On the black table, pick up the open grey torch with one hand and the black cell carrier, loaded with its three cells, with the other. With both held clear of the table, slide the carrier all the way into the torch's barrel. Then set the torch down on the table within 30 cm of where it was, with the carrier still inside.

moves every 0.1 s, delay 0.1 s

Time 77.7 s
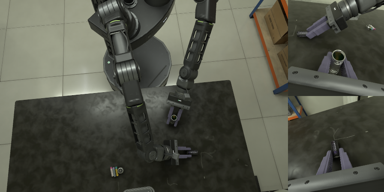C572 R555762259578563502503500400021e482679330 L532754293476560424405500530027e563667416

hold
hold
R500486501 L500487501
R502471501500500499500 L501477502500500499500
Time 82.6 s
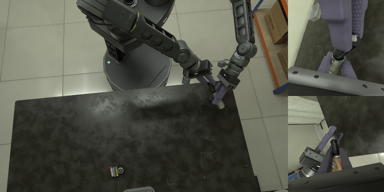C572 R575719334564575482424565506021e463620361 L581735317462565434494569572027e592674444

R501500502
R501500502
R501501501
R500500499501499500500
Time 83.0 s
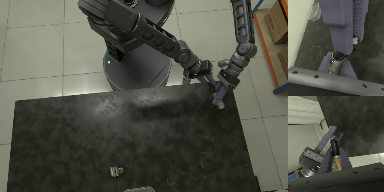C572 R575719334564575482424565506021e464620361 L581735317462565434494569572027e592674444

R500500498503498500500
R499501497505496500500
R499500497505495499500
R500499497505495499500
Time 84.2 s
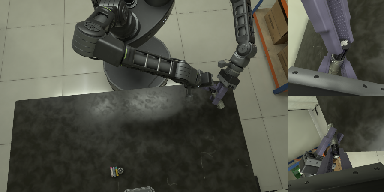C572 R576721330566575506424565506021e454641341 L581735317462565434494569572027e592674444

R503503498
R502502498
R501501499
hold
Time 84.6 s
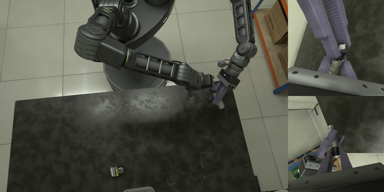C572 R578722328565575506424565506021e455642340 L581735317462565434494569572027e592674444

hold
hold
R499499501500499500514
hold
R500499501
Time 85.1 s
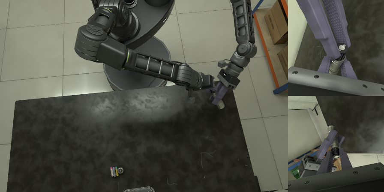C572 R578722328565575507424565506023e455643340 L581735317462565434494569572027e592674444

hold
hold
hold
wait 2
R492490503
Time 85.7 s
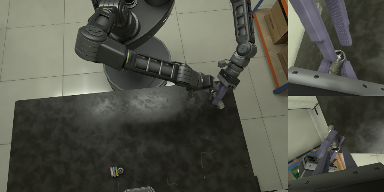C572 R578722328565575507424565506035e455643340 L581735317462565434494569572027e592674444

R483482501498500501500 L499499500500499501500
R475482486492499503500 L493499496501496504500
R471486469487499506500 L488500491502492507500
R469488460485498507500 L484501488503489509500
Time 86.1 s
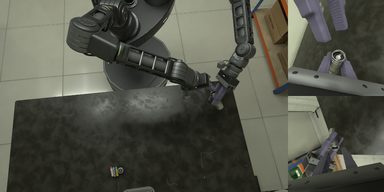C572 R568716321562579498421562498035e448636346 L578735314462564433486567573027e591674442

R469488458485498507500 L482503486504488510500
R468488457484498507500 L479502485504487511500
R468487457484498508500 L480502485504487511500
R469487457484499508500 L481502487503487511500
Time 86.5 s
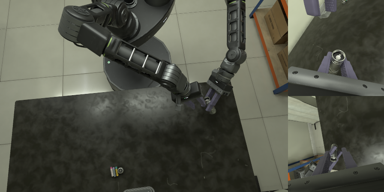C572 R554711302553582481416550481035e445631351 L569737307464562430461558572027e587672437

R469487458483499507500 L482502487503488511500
R469486458483498507500 L482502488503488511500
R469486458484498507500 L482502487504488511500
R470487459485499507500 L482502487504487511500
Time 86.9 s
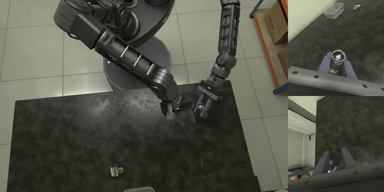C572 R540705282546581462412535468035e443627356 L561738301467560427439545565027e583671431

R472487462485499507500 L481502487504487511500
R478490472488499505500 L481502488504488510500
R486492483493500503500 L483502489503489510500
R493496493496500502500 L482503489503488510500
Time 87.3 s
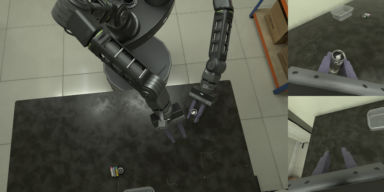C572 R531701269540576450410522462035e443626358 L553740295471559425421530554027e576668425

L481503488504487511500
L480503488504487512500
L481504489504487511500
R500498501 L481506489504487511500
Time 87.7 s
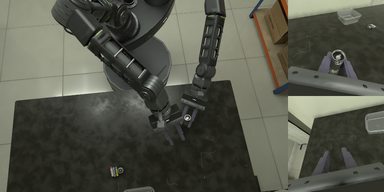C572 R531701268540576448410521462035e443626358 L545743289475560424408511539027e566667418

L482509489503488510500
L488518494502492506500
R500499502 L496523499501497503500
L499519501
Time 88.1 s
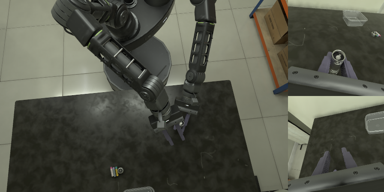C572 R530701268540576448410521462035e443626358 L540750285478560423404500527027e560671413

L500511502
L500504502
hold
hold
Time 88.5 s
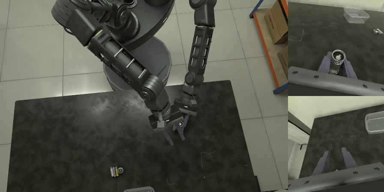C572 R531701268540576448410521462035e443626358 L540754285478560423404500528027e560674413

L500499501500500500533
hold
hold
hold
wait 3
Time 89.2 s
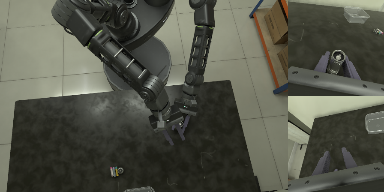C572 R531701268540576448410521462035e443626358 L540754285478560423404500528046e560674413

hold
hold
hold
L501495506
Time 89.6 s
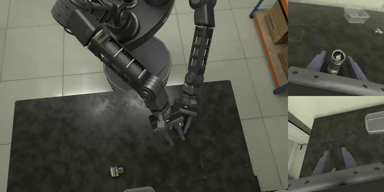C572 R531701268540576448410521462035e443626358 L540754285478560423404500528060e560674413

L503489514
L507482524
L510475532
L510471536
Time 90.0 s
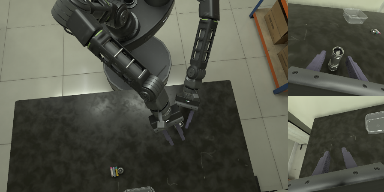C572 R531701268540576448410521462035e443626358 L542746295478560423404500527060e567662420

L509472536
L508477531
L505483522
L502490512
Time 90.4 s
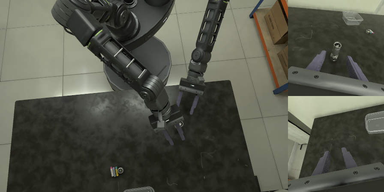C572 R531701268540576448410521462035e443626358 L546736307478560423404500527060e573650431

L501496505
hold
hold
hold
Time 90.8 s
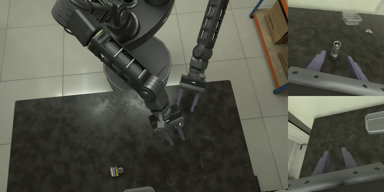C572 R531701268540576448410521462035e443626358 L546736308478560423404500528060e573649432

hold
hold
hold
hold
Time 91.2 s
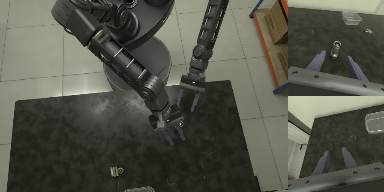C572 R531701268540576448410521462035e443626358 L546736308478560423404500528060e573649432

hold
hold
hold
hold
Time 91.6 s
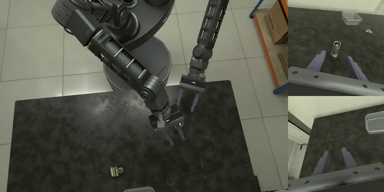C572 R531701268540576448410521462035e443626358 L546736308478560423404500528060e573649432

done
